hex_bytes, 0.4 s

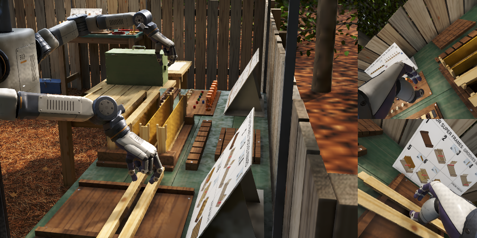R -100 527 1114, 0 100 0, 99 0 -17, 35, tips 15 22 124, 24 71 125, 7 72 125, -10 40 66, -22 39 59. L -62 359 1956, 0 100 1, -98 0 18, 21, tips 15 -29 125, 24 -65 125, 7 -65 125, -10 -40 65, -21 -39 60. Base. Camera 603, 0 30 95, 100 0 0

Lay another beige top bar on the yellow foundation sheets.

5F788191B800800800A27800800800800800800800800800800800800800800800800800800800800800C7D800800800800800800800800800800800800800800800800800800
